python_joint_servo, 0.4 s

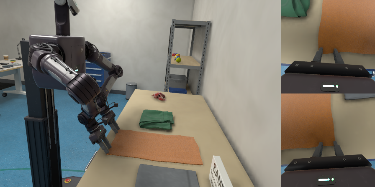R joints 76 33 -135 123 -31 -69 157, 341 -126 820, 57 0 -83, 0 -100 0, 36. L joints 47 43 -117 121 27 -75 83, 335 90 820, 56 0 -83, 0 -100 0, 36. Torso joints 794. Base. Camera 597 -1002 1417, -11 95 -29, 99 13 6
right.servo_j([1.333, 0.574, -2.363, 2.139, -0.538, -1.211, 2.735])
right.gripper.move(0.036)
left.servo_j([0.813, 0.751, -2.039, 2.110, 0.470, -1.314, 1.450])
left.gripper.move(0.036)
torso.move(0.794)
base.move(0.000, 0.000, 0.000)

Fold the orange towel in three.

right.servo_j([1.304, 0.575, -2.325, 2.124, -0.562, -1.212, 2.730])
right.gripper.move(0.016)
left.servo_j([0.797, 0.739, -2.017, 2.100, 0.459, -1.320, 1.447])
left.gripper.move(0.026)
